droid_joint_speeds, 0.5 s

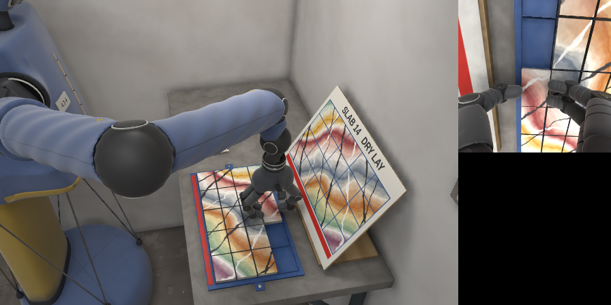R joints 122 46 -129 111 -69 15 -34, 721 -331 859, 0 0 -100, -100 -7 0, 41, tips 0 -32 159, 15 31 161, -15 31 161. Torso joints 556. Base. Camera 539 -1137 1810, 6 74 -66, 100 -10 -1

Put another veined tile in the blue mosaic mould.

[0.00, 0.00, 0.00, 0.00, 0.00, 0.00, 0.00, 0.71, 0.000, -0.020, 0.008, 0.000, 0.016, 0.004, 0.000, 0.019, 0.005, 0.000, 0.000, 0.000, 0.000]
